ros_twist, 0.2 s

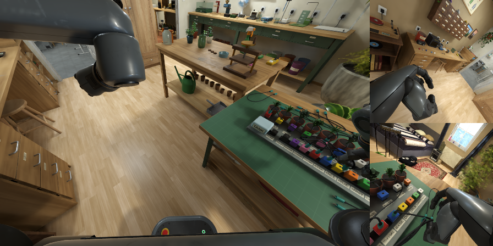R 268 -538 144, 12 -6 -99, -69 -72 -4, 16, tips 17 24 108, 26 68 109, 6 44 75, -13 40 67. L 507 242 344, 90 19 -40, 31 -91 27, 5, tips 17 -31 108, 25 -61 109, 6 -44 75, -13 -40 66. Base. Head -1 47. Camera 130 -2 527, 68 -2 -74, -3 -100 0

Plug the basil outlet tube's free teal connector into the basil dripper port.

right_twist: {linear: {x: 0.000, y: 0.000, z: 0.000}, angular: {x: 0.00, y: 0.00, z: 0.00}}
right_gripper: {position: 0.016}
right_thumb: {thumb_x: 0.000, thumb_y: 0.000, thumb_z: 0.000}
right_index: {index_x: 0.000, index_y: 0.000, index_z: 0.000}
right_middle: {middle_x: 0.000, middle_y: 0.000, middle_z: 0.000}
right_ring: {ring_x: 0.000, ring_y: 0.000, ring_z: 0.000}
left_twist: {linear: {x: 0.000, y: 0.000, z: 0.000}, angular: {x: 0.00, y: 0.00, z: 0.00}}
left_gripper: {position: 0.004}
left_thumb: {thumb_x: 0.000, thumb_y: 0.000, thumb_z: 0.000}
left_index: {index_x: 0.000, index_y: 0.000, index_z: 0.000}
left_middle: {middle_x: 0.000, middle_y: 0.000, middle_z: 0.000}
left_ring: {ring_x: 0.000, ring_y: 0.000, ring_z: 0.000}
cmd_vel: {linear: {x: 0.000, y: 0.000}, angular: {z: 0.00}}
head: {pan: 0.00, tilt: 0.00}
